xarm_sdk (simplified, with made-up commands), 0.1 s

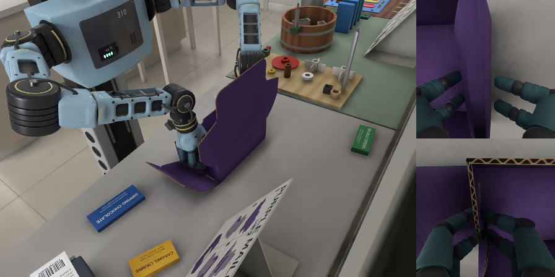R 465 -77 831, 14 6 -99, 3 100 7, 0, tips 19 -16 134, 19 -1 124, -19 7 128, -19 -8 129. L 485 138 816, -1 -11 -99, 8 99 -11, 40, tips 19 18 109, 19 -39 121, -19 -39 121, -19 19 109. Base. Camera 903 -520 1486, -49 55 -67, 79 61 -8
right.set_servo_cartesian([464.9, -76.6, 831.3, 176.1, 8.0, 177.9])
right.set_gripper_position(0)
right.move_thumb(18.6, -16.5, 133.8)
right.move_index(18.6, -0.7, 123.8)
right.move_middle(-18.6, 6.6, 128.5)
right.move_ring(-18.6, -7.8, 128.5)
left.set_servo_cartesian([484.9, 137.9, 816.3, -173.7, 0.0, 175.6])
left.set_gripper_position(305)
left.move_thumb(18.5, 17.6, 108.8)
left.move_index(18.6, -38.7, 121.4)
left.move_middle(-18.6, -38.5, 121.1)
left.move_ring(-18.6, 19.1, 109.2)
base.move(0.0, 0.0, 0.0)

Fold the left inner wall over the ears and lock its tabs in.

right.set_servo_cartesian([465.3, -76.5, 829.4, 176.0, 7.8, 177.9])
right.set_gripper_position(2)
right.move_thumb(18.6, -13.0, 133.0)
right.move_index(18.6, -8.3, 118.8)
right.move_middle(-18.6, -4.8, 122.9)
right.move_ring(-18.6, 3.8, 123.2)
left.set_servo_cartesian([485.1, 142.9, 810.6, -176.9, -0.2, 175.6])
left.set_gripper_position(267)
left.move_thumb(18.5, 12.6, 108.8)
left.move_index(18.6, -38.1, 121.6)
left.move_middle(-18.6, -38.3, 121.6)
left.move_ring(-18.6, 14.2, 109.2)
base.move(0.1, 0.0, 0.0)
